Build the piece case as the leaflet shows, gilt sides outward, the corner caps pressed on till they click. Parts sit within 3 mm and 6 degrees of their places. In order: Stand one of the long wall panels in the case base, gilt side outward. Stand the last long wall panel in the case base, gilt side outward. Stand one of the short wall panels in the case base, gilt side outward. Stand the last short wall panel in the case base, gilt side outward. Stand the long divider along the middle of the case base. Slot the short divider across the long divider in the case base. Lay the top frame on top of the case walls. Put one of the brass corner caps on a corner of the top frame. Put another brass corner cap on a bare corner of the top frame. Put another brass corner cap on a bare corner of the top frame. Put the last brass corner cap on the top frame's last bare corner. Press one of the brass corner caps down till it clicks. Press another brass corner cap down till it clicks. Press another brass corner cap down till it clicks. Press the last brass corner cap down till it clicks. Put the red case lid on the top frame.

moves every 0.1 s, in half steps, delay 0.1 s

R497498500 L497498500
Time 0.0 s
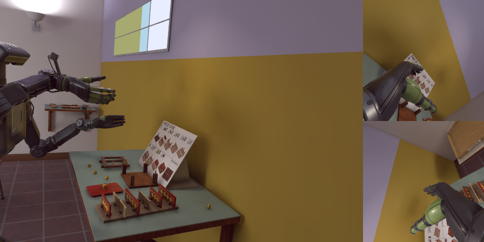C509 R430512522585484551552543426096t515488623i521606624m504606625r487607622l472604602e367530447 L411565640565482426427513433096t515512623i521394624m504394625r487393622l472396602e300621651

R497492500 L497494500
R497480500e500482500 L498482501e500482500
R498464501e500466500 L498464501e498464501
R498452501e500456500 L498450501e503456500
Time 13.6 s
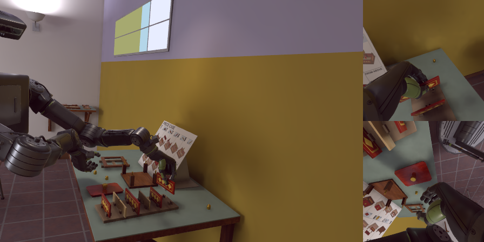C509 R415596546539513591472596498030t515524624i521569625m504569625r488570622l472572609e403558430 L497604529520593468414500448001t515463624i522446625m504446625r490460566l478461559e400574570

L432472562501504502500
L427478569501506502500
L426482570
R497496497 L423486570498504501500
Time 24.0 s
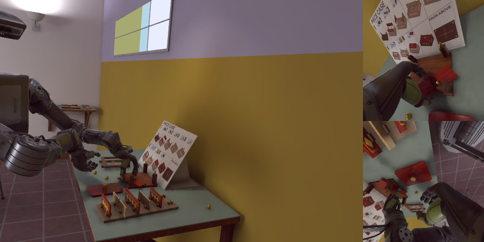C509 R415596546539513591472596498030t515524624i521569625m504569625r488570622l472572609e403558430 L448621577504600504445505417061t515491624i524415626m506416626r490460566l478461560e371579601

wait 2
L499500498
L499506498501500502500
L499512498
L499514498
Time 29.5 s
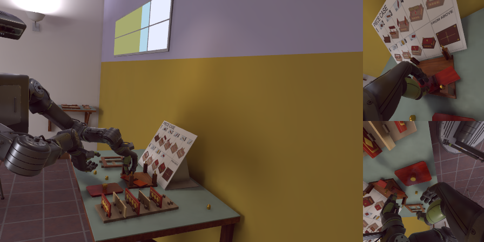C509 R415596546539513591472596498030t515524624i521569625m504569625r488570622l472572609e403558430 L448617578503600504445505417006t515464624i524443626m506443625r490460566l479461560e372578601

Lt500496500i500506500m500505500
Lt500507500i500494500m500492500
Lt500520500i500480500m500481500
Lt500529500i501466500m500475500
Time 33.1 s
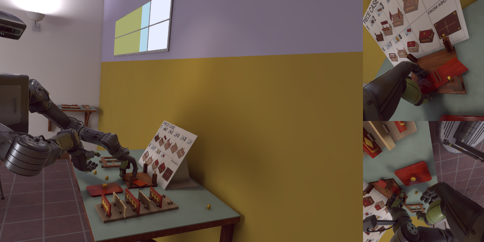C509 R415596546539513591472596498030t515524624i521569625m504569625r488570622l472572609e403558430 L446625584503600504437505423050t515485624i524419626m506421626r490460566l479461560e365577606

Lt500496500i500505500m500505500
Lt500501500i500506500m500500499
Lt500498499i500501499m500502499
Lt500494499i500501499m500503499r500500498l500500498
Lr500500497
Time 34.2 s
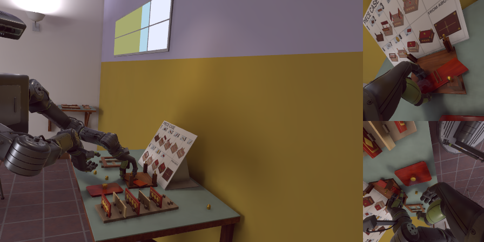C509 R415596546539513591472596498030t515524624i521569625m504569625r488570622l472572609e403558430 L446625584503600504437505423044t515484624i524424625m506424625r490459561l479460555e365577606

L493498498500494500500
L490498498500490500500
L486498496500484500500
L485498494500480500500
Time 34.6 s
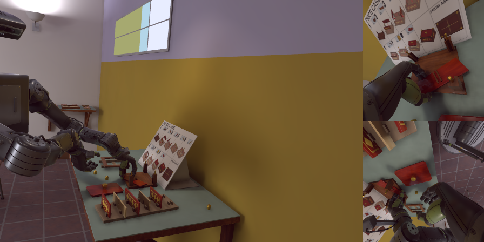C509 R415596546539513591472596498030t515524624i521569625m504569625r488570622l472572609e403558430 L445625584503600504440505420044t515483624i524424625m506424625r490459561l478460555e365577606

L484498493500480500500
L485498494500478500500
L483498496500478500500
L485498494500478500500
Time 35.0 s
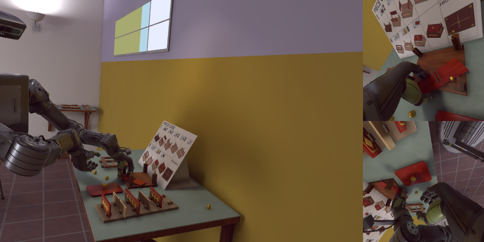C509 R414596546539513591472596498030t515524624i521569625m504569625r488570622l472572609e403558430 L442625583502600504454505412044t515483624i524424625m506424625r490459561l478460555e366580603

L485498494500478500500
L485498494500478500500e510508487
L485498494500478500500
L485498494500478500500
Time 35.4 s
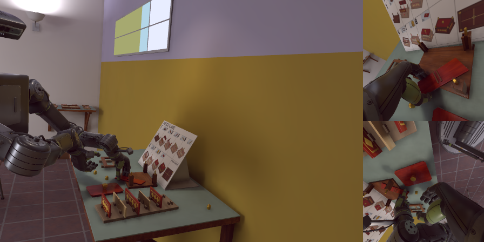C509 R415596546539513591472596498030t515524624i521569625m504569625r488570622l472572609e403558430 L439625582502600504467505406044t515483624i524424625m506424625r490459561l478460555e367583599

L486498493500478500500t502496500i499502500m500503499r500500499
L491498489498482501500e526476509
L488498492498482501500e545436538
L486500499500480500500e544432537
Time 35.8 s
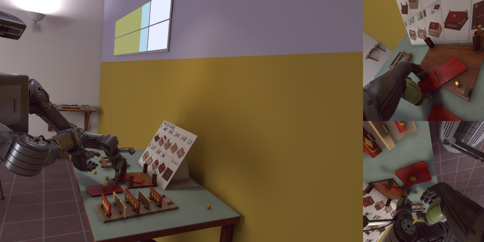C509 R414596546539513591472596498030t515524624i521569625m504569625r488570622l472572609e403558430 L436625581501600504483504402044t516483624i524424625m506424625r490459560l478460555e370582598

L486500499500480500500t499495499i500503500e536446522
L488498495498482501500e530460511
L490496498498486501500e522474505
L493496498500492500500e511486501
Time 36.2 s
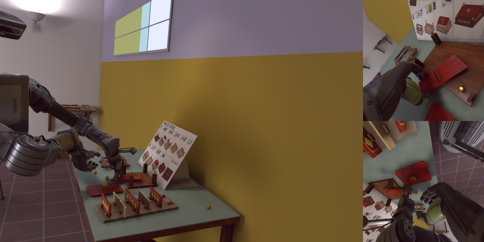C509 R415596546539513591472596498030t515524624i521569625m504569625r488570622l472572609e403558430 L434625580500600505499505400043t516483624i524424625m506425624r490459560l478460555e378570604

Le504494499
hold
hold
hold
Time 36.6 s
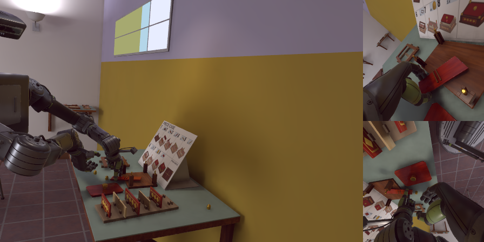C509 R415596546539513591472596498030t515524624i521569625m504569625r488570622l472572609e403558430 L433625580500600505503505400042t515483624i524424625m506425625r490459560l478460555e379568604

hold
hold
L500500497
hold
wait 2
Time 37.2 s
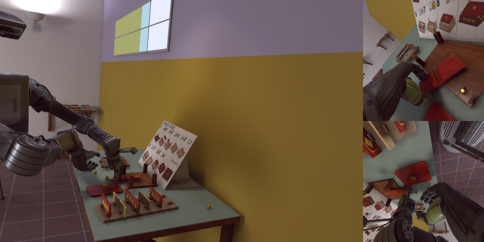C509 R414596546539513591472596498030t515524624i521569625m504569625r488570622l472572609e403558430 L433626580500600505502505400041t515482624i524425625m506426624r490459560l478460555e379568604

Lt500497500m500501501
Lt500502501i500498500m500496501r500500502l500500501
Lt500508501i500492500m500490501r500500503l500500503
Lt500510500i500490500m500488500r500500504
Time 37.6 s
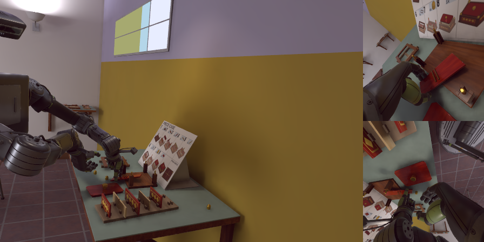C509 R415596546539513591472596498030t515524624i521569625m504569625r488570622l472572609e403558430 L433625580500600505502505400040t515481624i524424625m506427625r490459560l478460555e379568604

Lt500509500m500491500
Lt500505500r500500502l500500502
Lr500500502
hold
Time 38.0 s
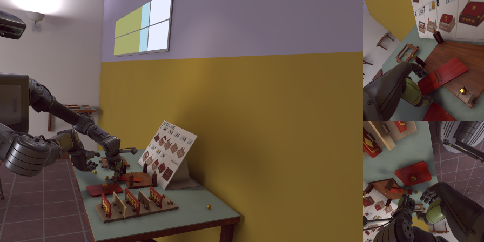C509 R415596546539513591472596498030t515524624i521569625m504569625r488570622l472572609e403558430 L433626580500600504502504400063t515493625i524414625m506414625r490459565l478460558e379568604

Lr500501501l501501501
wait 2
Le506494501
Le515478506
L497496497e522464508
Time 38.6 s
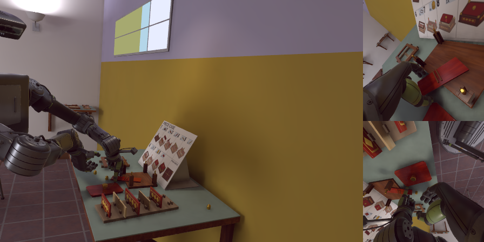C509 R415596546539513591472596498030t515524624i521569625m504569625r488570622l472572609e403558430 L433626580500600505502505400064t515493625i524414625m506414625r490460566l479461560e380568604

Le522460508
Le522460505
Le524458504
Le523460502
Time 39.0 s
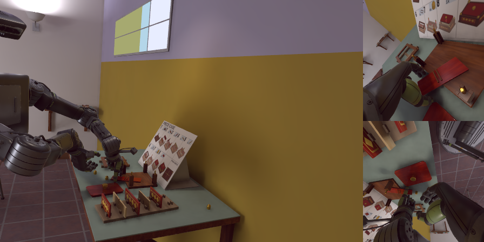C509 R415596546539513591472596498030t515524624i521569625m504569625r488570622l472572609e403558430 L433625580500600505502505400064t515493625i524414625m506414625r490460566l479461560e384560606

Le521462501
Le522462498
Le522462495
L499498498e524462491
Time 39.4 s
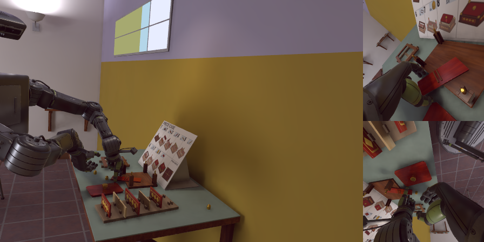C509 R415596546539513591472596498030t515524624i521569625m504569625r488570622l472572609e403558430 L433625580501600505502505400064t515493625i524414625m506414625r490460566l479461560e389551606

Le524460491
Le521464491
hold
hold
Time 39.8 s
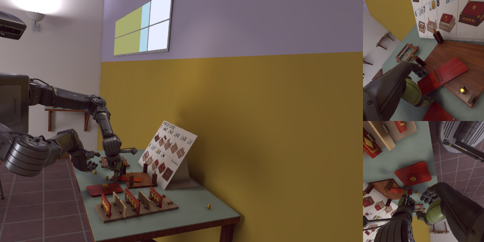C509 R415596546539513591472596498030t515524624i521569625m504569625r488570622l472572609e403558430 L433626580501600505502505400064t515493625i524414625m506414625r490460566l479461560e394543604

hold
L497498500498500501500
L496498501496502501500
L496500501493502501500
L494502499494502499500
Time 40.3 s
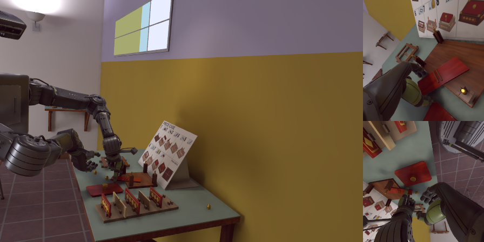C509 R415596546539513591472596498030t515524624i521569625m504569625r488570622l472572609e403558430 L433626580500600503502503400064t515493625i524414625m506414625r490460566l479461560e393542605

L496502498
L499502498
L499500498
hold
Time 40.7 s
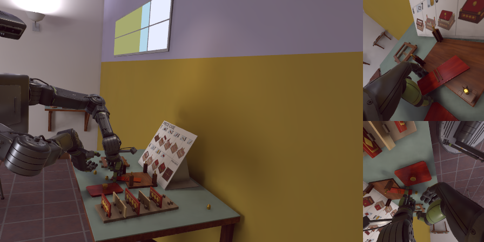C509 R414596546539513591472596498030t515524624i521569625m504569625r488570622l472572609e403558430 L433627580500600500501500400063t515493625i524414625m506414625r490460566l479461560e392542606

hold
Lt500496500i500505500m500505500
hold
Li500505500m500505500
Lt500497500i500505500m500505500
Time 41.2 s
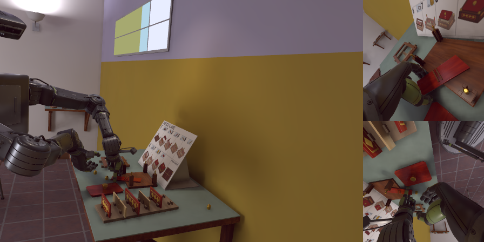C509 R415596546539513591472596498030t515524624i521569625m504569625r488570622l472572609e403558430 L433627580500600500501500400056t515489625i524419625m506418625r490460566l479461560e392542606

Lt500496500i500505500m500505500
Li500505500m500505500
Lt500496500i500505500m500505500
Lt500501500i500501500m500505500
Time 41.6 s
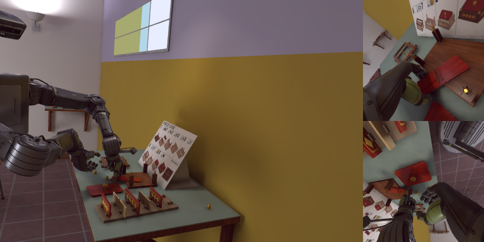C509 R415596546539513591472596498030t515524624i521569625m504569625r488570622l472572609e403558430 L433627580500600500501500400047t515487625i524424626m506424625r490460566l479461560e392542606

Lt500498500i500501500m500501500
Lt500492499i500503499m500501499r500500499l500500499
Lt501486498i500506499m500503499r500500497l500500497
Lt501486498m500505498l501500497
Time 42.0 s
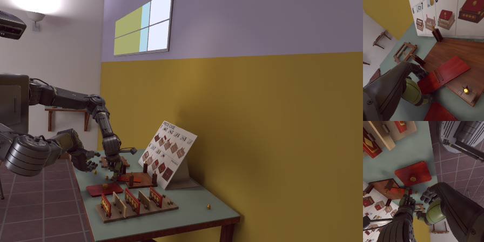C509 R415596546539513591472596498030t515524624i521569625m504569625r488570622l472572609e403558430 L433627580500600500501500400046t515486625i524425625m506425625r490460565l479461559e392542606

Lt501486498i499508499m500507498r500500497
Lm500508498r500500497l501499498
Lr500500497l500500498
Lr500500497l500500498
Lm499507499r500500497l500500498
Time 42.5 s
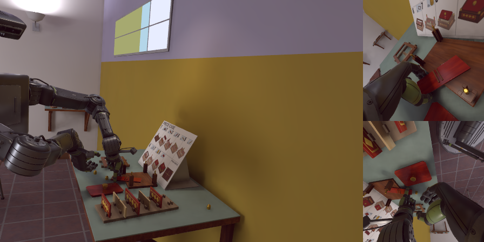C509 R415596546539513591472596498030t515524624i521569625m504569625r488570622l472572609e403558430 L433627580500600500501500400044t515485624i524426625m507425625r490460561l479460555e392542606

hold
L499494498r500499498l500499498
L497490500
L497484500
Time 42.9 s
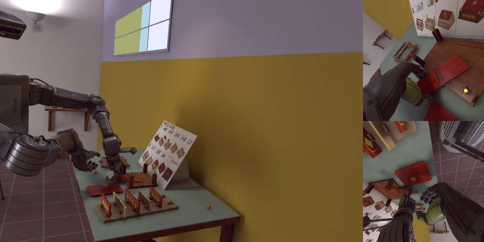C509 R415596546539513591472596498030t515524624i521569625m504569625r488570622l472572609e403558430 L433627580500600500501500400044t515485624i524426625m506426625r490460558l479460553e392542606

L497478500r499499499l500499499
L499470498
L499460498501500502500t500490498i500507499m500505499r500499499l500499499
L496452498t500493499i500506499m500505499r500498499
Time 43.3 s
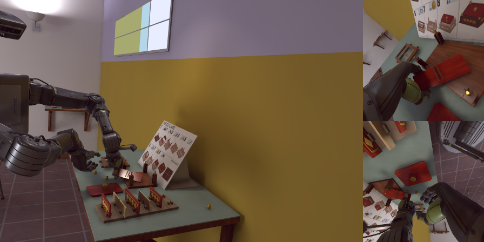C509 R415596546539513591472596498030t515524624i521569625m504569625r488570622l472572609e403558430 L433622580500600500501500400027t516474623i523432624m506432624r490459557l478459552e391540607

L497448500e493472511
L499448498t500495500i500504500m500504500
L499452498m500504500
L497458497t500499500m500502500
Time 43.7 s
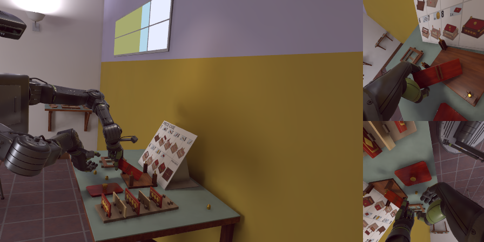C509 R415596546539513591472596498030t515524624i521569625m504569625r488570622l472572609e403558430 L433612580499600501501501400015t516468622i523438624m506437623r490457556l478458551e390535609

L499466498t500499500i500502500m500502500
L499476498i500503500m500502500
L499486498t500497500i500503500m500503500
Lt499501502i501500501m501501502r500503510l501503509
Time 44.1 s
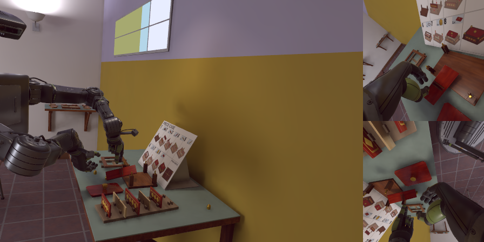C509 R415596546539513591472596498030t515524624i521569625m504569625r488570622l472572609e403558430 L432605580499600501501501400010t516466622i523440624m506440623r490457556l478458551e389533610

Lt499501502i501501501m501501502
Lt499500501i500502501m500502501
Lt500496500i500504500m500505500
Lt500496500i500505500m500505500
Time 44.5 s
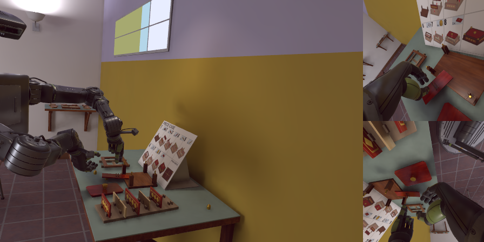C509 R415596546539513591472596498030t515524624i521569625m504569625r488570622l472572609e403558430 L433604580499600501501501400008t515466624i524442625m506442625r490460566l479461559e389533610

Lt500496500i500505500m500505500
L499496498t500496500i500504500m500504500
L499490498t500496500
L497484497t500496500
